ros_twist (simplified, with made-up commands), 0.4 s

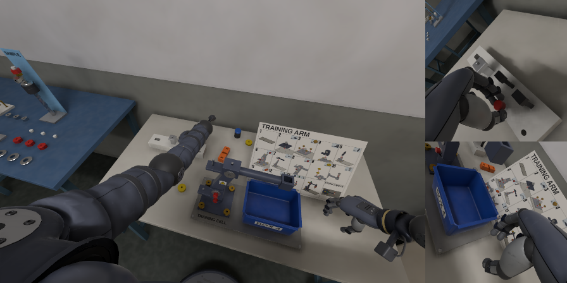R 431 -280 203, 1 0 -100, 71 71 1, 41, tips 15 18 124, 23 75 125, 6 75 126, -10 40 66, -21 39 60. L 656 338 71, 1 0 -100, -19 -98 0, 14, tips 15 -31 125, 24 -60 126, 6 -59 126, -10 -41 66, -21 -39 59. Base. Head 19 48. Camera 124 26 790, 63 22 -75, 33 -94 0

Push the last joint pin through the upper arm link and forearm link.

right_twist: {linear: {x: 0.000, y: 0.000, z: 0.000}, angular: {x: 0.00, y: 0.00, z: 0.00}}
right_gripper: {position: 0.041}
right_thumb: {thumb_x: 0.000, thumb_y: 0.000, thumb_z: 0.000}
right_index: {index_x: 0.000, index_y: 0.000, index_z: 0.000}
right_middle: {middle_x: 0.000, middle_y: 0.000, middle_z: 0.000}
right_ring: {ring_x: 0.000, ring_y: 0.000, ring_z: 0.000}
right_little: {little_x: 0.000, little_y: 0.000, little_z: 0.000}
left_twist: {linear: {x: 0.000, y: 0.000, z: 0.000}, angular: {x: 0.00, y: 0.00, z: 0.00}}
left_gripper: {position: 0.000}
left_thumb: {thumb_x: 0.002, thumb_y: -0.030, thumb_z: -0.007}
left_index: {index_x: -0.002, index_y: -0.002, index_z: -0.001}
left_middle: {middle_x: 0.000, middle_y: 0.018, middle_z: -0.005}
left_ring: {ring_x: 0.000, ring_y: 0.000, ring_z: -0.008}
left_little: {little_x: 0.002, little_y: 0.000, little_z: -0.008}
cmd_vel: {linear: {x: 0.000, y: 0.000}, angular: {z: 0.000}}
head: {pan: 0.00, tilt: 0.00}
